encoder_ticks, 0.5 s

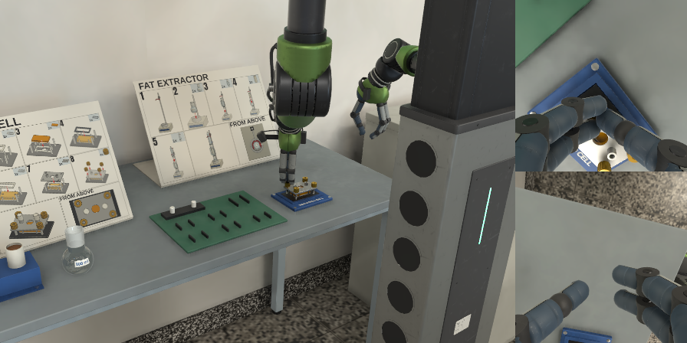R joints 20 -18 106 28 -58 132, 389 -289 142, 0 0 -100, -95 -32 0, 20, tips 0 -19 146, 12 18 146, -12 18 146. L joints -35 -4 79 9 -35 166, 402 -17 57, 0 0 -100, 73 -69 0, 0, tips 0 5 143, 12 -4 145, -12 -7 146. Torso joints 803. Base. Camera -678 854 681, 75 -53 -40, -57 -82 2
2281,1838,3256,2371,1388,3549,20,0,-19,146,12,18,146,-12,18,146,1651,2000,2943,2156,1649,3935,0,0,5,143,12,-4,145,-12,-7,146,803,0,0,2048

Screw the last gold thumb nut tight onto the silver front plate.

2281,1838,3256,2370,1388,3550,20,0,-19,145,12,19,147,-12,18,146,1730,2052,2883,2506,1391,3231,0,0,2,142,12,0,143,-12,-2,144,803,0,0,2048
